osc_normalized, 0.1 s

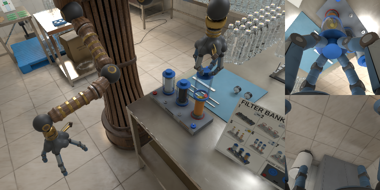R 625 -554 -7, 0 0 -100, 99 -17 0, 195, tips 0 -110 179, 109 0 179, 0 109 179, -109 0 179. L 772 216 365, -1 0 -100, 21 -98 0, 35, tips 0 27 178, 27 0 178, 0 -28 178, -28 1 178. Base. Camera 1322 -325 924, -68 26 -69, 43 90 -8

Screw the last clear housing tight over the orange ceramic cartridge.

[0.000, 0.000, 0.000, 0.000, 0.000, 0.000, -1.00, 0.000, 0.000, 0.000, 0.000, 0.000, 0.000, 0.000, 0.000, 0.000, 0.000, 0.000, 0.000, -0.002, -0.003, -0.012, 0.006, -0.010, 0.000, 0.79, 0.000, 0.000, 0.000, 0.000, 0.000, 0.000, 0.000, 0.000, 0.000, 0.000, 0.000, 0.000, 0.000, 0.000, 0.000]
